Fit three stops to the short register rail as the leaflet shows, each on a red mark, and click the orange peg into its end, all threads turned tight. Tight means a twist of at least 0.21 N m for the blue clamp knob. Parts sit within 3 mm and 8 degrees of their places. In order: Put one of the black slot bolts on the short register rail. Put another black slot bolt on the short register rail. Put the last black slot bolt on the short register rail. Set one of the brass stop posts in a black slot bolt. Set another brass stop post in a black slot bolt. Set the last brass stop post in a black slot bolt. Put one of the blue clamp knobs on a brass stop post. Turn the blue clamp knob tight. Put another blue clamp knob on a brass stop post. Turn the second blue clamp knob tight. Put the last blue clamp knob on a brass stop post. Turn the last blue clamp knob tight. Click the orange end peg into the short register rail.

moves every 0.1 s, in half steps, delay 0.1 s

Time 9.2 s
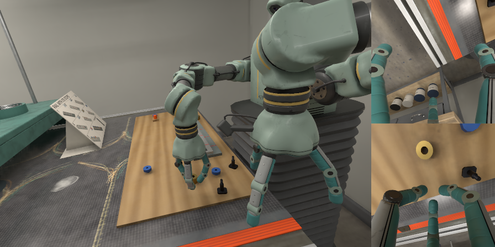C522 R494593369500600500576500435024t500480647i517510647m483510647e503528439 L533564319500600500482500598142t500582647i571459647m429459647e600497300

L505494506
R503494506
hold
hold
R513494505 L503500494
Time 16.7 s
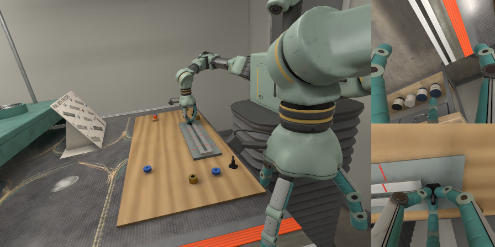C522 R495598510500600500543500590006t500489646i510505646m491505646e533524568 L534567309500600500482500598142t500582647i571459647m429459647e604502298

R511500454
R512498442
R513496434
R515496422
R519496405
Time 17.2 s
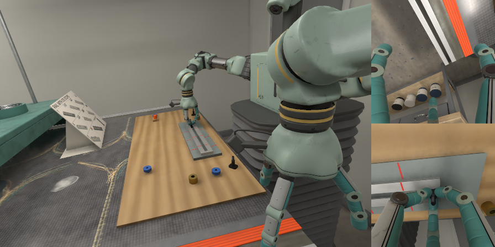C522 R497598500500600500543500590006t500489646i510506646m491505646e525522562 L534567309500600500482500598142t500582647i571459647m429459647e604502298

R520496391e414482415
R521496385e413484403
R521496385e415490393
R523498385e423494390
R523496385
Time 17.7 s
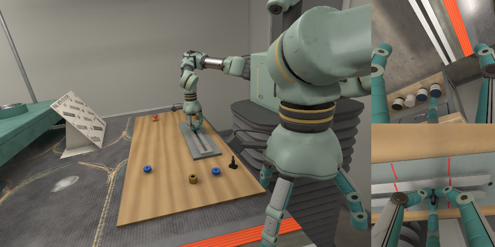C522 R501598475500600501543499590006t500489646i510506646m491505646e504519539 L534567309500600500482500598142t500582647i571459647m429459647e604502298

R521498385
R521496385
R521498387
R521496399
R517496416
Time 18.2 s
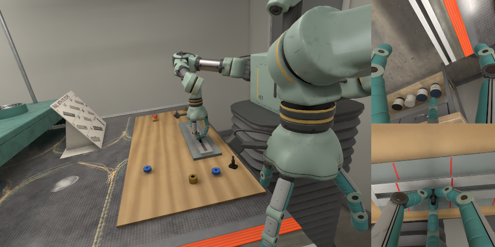C522 R505598452500600501543499590006t500489646i510506646m491505646e494519518 L534567309500600500482500598142t500582647i571459647m429459647e604502298

R513496440
R508496463
R504496483t500509495i488493493m511494493
Rt500501500i499500500m501500500
R502496500t500498500i501501500m499501500
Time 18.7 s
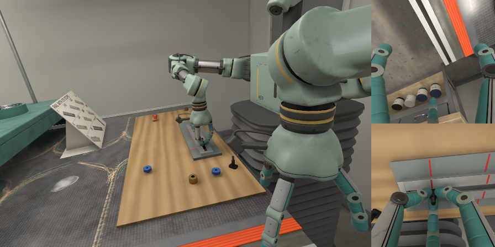C522 R508598439500600500543500590006t500489646i510506646m491506646e490520504 L534567309500600500482500598142t500582647i571459647m429459647e604502298

Rt500497500i502501500m498501500
Rt500496499i503501499m497501499
Rt500493499i506503499m494503499
Rt500495500m494503500
hold
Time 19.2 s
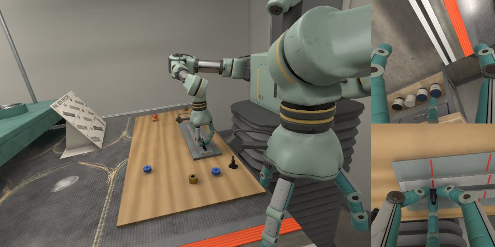C522 R508598438500600500543500590018t500482646i515508646m486508646e490520504 L534567309500600500482500598142t500582647i571459647m429459647e604502298

R502490502t500499501i501501501
R502478502
R502456502
R504436500
R518430478
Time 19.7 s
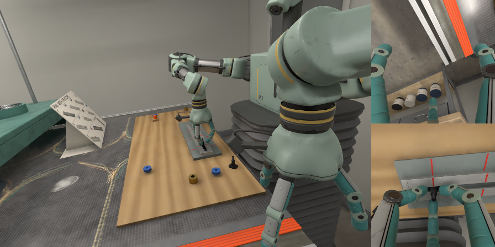C522 R508595438500600500543500590024t500480647i517510647m483510646e490518504 L534567309500600500482500598142t500582647i571459647m429459647e604502298

R540440443
R561462413
R573484395
R576500391
R576510391
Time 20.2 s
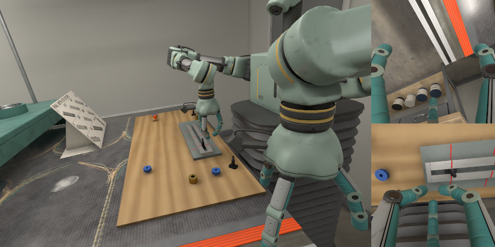C522 R516584426500600500543500590024t500480647i517510647m483510646e491511489 L534567309500600500482500598142t500582647i571459647m429459647e604502298

R569518402
R559524417
R544530441
R526530465
R512524485
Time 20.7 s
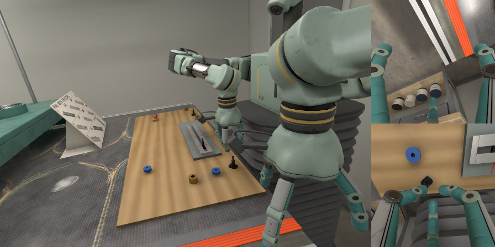C522 R530589404500600501543499590024t500480647i517510647m483510646e494516461 L534567309500600500482500598142t500582647i571459647m429459647e604502298

hold
R504504502
hold
hold
hold
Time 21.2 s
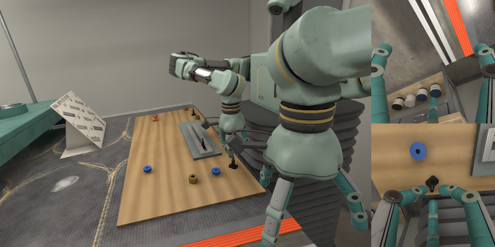C522 R531592402500600500543500590024t500480647i517510647m483510646e494518460 L534567309500600500482500598142t500582647i571459647m429459647e604502298

R502520500
R502540500
R504546500
R502536502t500504500i496497500m503498500
R502522502t500505500i495497500m504498500
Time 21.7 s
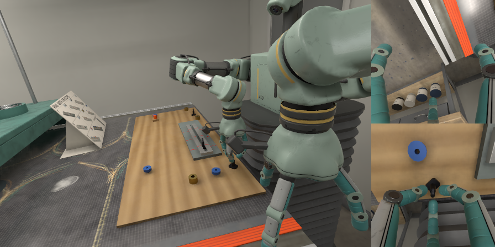C522 R531597402500600500543500590024t500480647i517510647m483510646e494522459 L534567309500600500482500598142t500582647i571459647m429459647e604502298

R502512502t500505500i495497500m504498500
Rt500505500i495497499m504497500
Rt500505500i495497500m504497500
Rt500505500i495497500m504497500
Rt500500499i500500499m505498500
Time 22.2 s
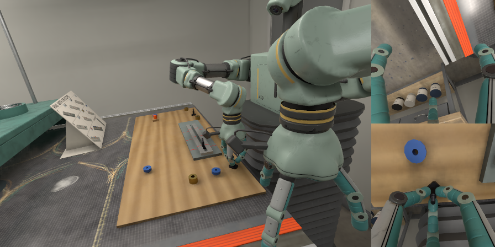C522 R531601402500600500543500590010t500487647i511506647m488507647e494524458 L534567309500600500482500598142t500582647i571459647m429459647e604502298

Rt500504498i495497497m505498498
Rt500507496i490494493m509495494
hold
hold
R500486504500504500500i491495495
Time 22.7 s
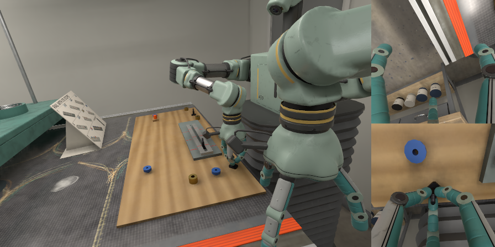C522 R531601402500600500543500590007t500488646i510505646m489506646e494524458 L534567309500600500482500598142t500582647i571459647m429459647e604502298

R499472510500508500500
R493458527500512500500
R487452550500516500500
R477452579500518500500
R467458602500518500500
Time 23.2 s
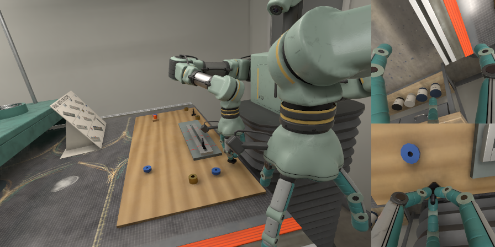C522 R530595405500600500549500587007t500488646i510505646m489506646e493520463 L534567309500600500482500598142t500582647i571459647m429459647e604502298

R463470617500518500500t500508497i490495495m509495495
R462478623500518500500t500509496i488494494m510494494
R462486625500520500500t500509495i487493493m511493493
R462488625500520500500t500509495
R462492625500518500500
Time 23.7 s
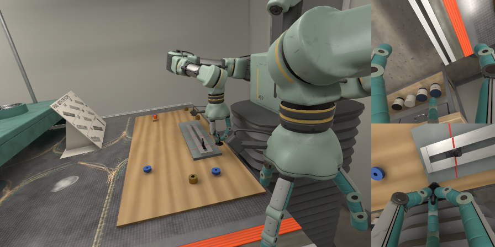C522 R522589429500600500560500580007t500489646i510506647m489506646e490516490 L534567309500600500482500598142t500582647i571459647m429459647e604502298

R460492625502518500500t500506497i491495495m508495496
R460492625502518500500e541492646
R462492625502518500500e553492645
R462492623500518500500m509495495
R462494623500518500500
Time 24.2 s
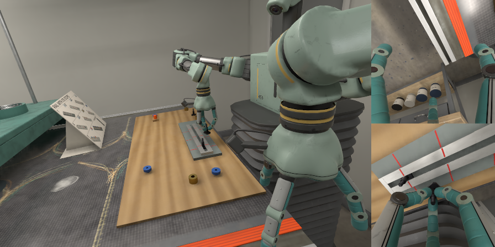C522 R512587459500600500572500570007t500489646i509506647m489506646e499515530 L534567309500600500482500598142t500582647i571459647m429459647e604502298

R460492625500518500500
R460492625502518500500
R462494625502518502500t500507496i490494494m510494494
R462498623502518502500t500508496i489493493m511494493
R462504623502520502500t500509496i488493493m512493493
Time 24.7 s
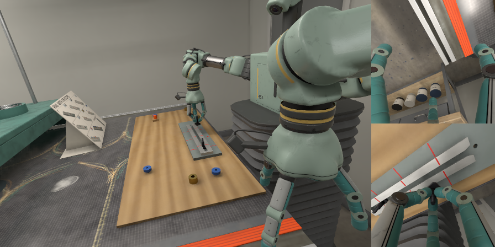C522 R504586483500600499580500560007t500489646i509506647m489506646e515518552 L534567309500600500482500598142t500582647i571459647m429459647e604502298

R463510619500520500500
R469522604500518500500e571526554
R475530583502518500500
R484532552502516502500
R493528527502512502500
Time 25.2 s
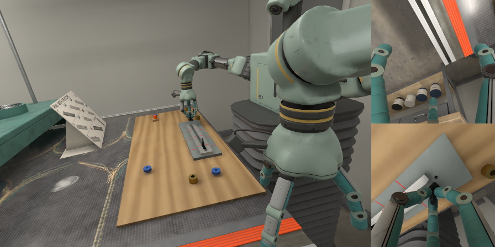C522 R496590507500600499588500548007t500489646i509505646m489506646e532524568 L534567309500600500482500598142t500582647i571459647m429459647e604502298

R499518510t500508496i490494494m510495495
R500506502500504500500t500506497i492495495m508496496
R502500500500502500500
hold
Ri491495495
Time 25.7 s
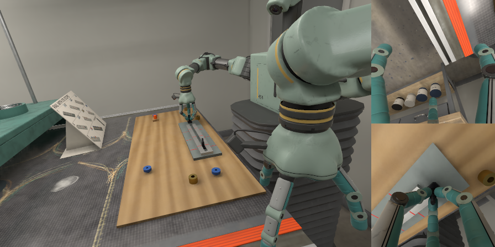C522 R495594511500600500590500543007t500489646i510505646m489506646e534526569 L534567309500600500482500598142t500582647i571459647m429459647e604502298

hold
hold
hold
R500496498
hold
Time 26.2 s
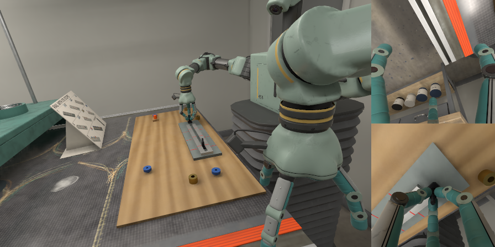C522 R495594511500600500590500543007t500489646i510505646m489506646e534526569 L534567309500600500482500598142t500582647i571459647m429459647e604502298

hold
R502498500
hold
hold
R502508502t500510495i487492492m512492492
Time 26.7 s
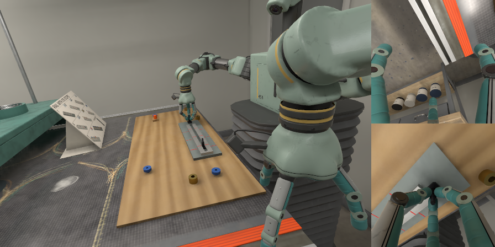C522 R495594510500600500590500543007t500489646i510505646m489506646e534526569 L534567309500600500482500598142t500582647i571459647m429459647e604502298

R502518504500498500500t500512493i484491490m515491490
R502522504
R502518500t500512494
R503510490
R505502477
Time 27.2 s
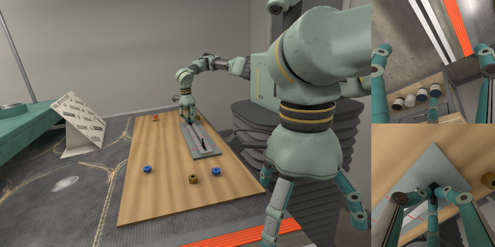C522 R495598510500600500590500544006t500489646i509505646m490506646e533527569 L534567309500600500482500598142t500582647i571459647m429459647e604502298

R510500461t500512494i483490489m516490490
R512500446t500514492i481488487m518489488
R513498438t500516491i479487485m520488486
R514498432i478487484m521487485
R517496422t500514492i481489487m518489488
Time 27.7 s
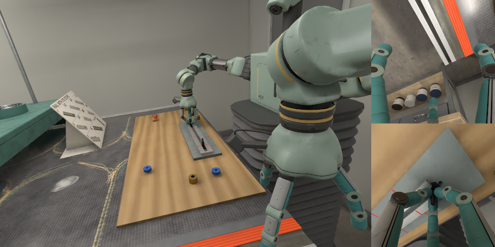C522 R497598501500600500590500544006t500489646i509505646m490506646e524525562 L534567309500600500482500598142t500582647i571459647m429459647e604502298

R520498407t500511494i484491490m515491491
R521498399e418488419
R520498395e420486414
R521498397t500512493i483490489m516491489
R519498401t500512494i485491490m515491490
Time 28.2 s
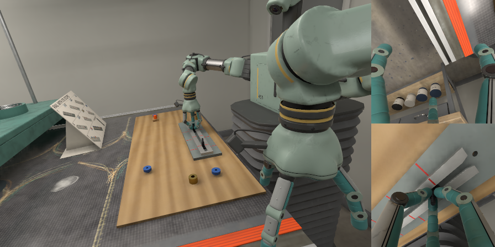C522 R500598482500600500590500544006t500489646i509505646m489506646e511523550 L534567309500600500482500598142t500582647i571459647m429459647e604502298

R517498416
R515498434
R509498457
R507498475t500509496i488493493m512494494
Rt500503499i496498498m504498498
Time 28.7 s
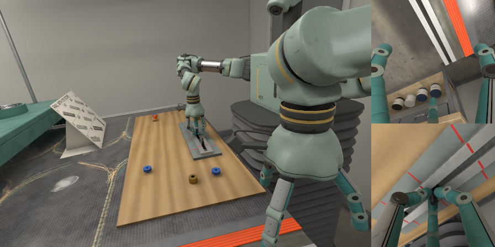C522 R503598465500600500590500544006t500489646i509505646m489505646e499523533 L534567309500600500482500598142t500582647i571459647m429459647e604502298

R502496498t500499500i501500500m499500500
Rt500498500i502501500m498501500
Rt500497500i502501500m497501500
Rt500496499i503502499m497502499
Rt500494500i506503500m495503500
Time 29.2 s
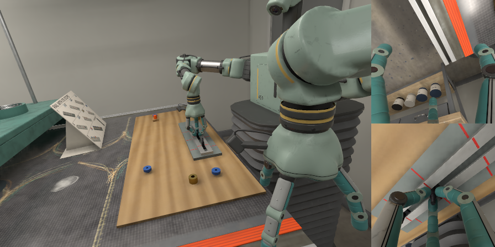C522 R503598463500600500590500543012t500487647i512506647m487507646e499523532 L534567309500600500482500598142t500582647i571459647m429459647e604502298

Ri505503500m497503500
hold
hold
R502498504t500499500m499500500
R503498506
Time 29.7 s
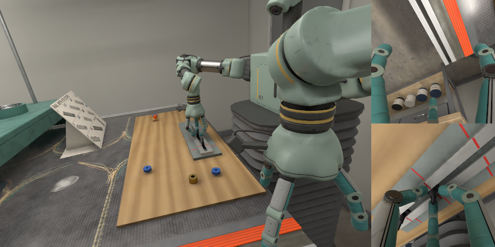C522 R503598463500600500590500544023t500481647i517510646m483510646e499523532 L534567309500600500482500598142t500582647i571459647m429459647e604502298

hold
hold
hold
R502486502
R502470502
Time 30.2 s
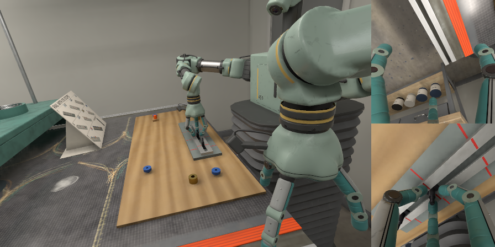C522 R503598464500600500590500544024t500480646i517510646m483510646e499523532 L534567309500600500482500598142t500582647i571459647m429459647e604502298

R502448504
R502434514
R501434546
R501448584
R503468614
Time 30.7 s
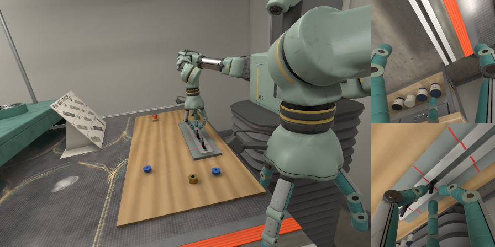C522 R503588466500600500590500544024t500480646i517510646m483510646e502517535 L534567309500600500482500598142t500582647i571459647m429459647e604502298

R504484628
R503494631e601514609
R502498629e606518601
R502500627
R502502627
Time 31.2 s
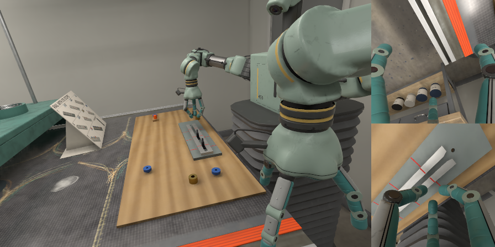C522 R503584492500600499590500544024t500480646i517510646m483510646e523518560 L534567309500600500482500598142t500582647i571459647m429459647e604502298

R502502629
R502502629
R502504629
R502504629
R502504629
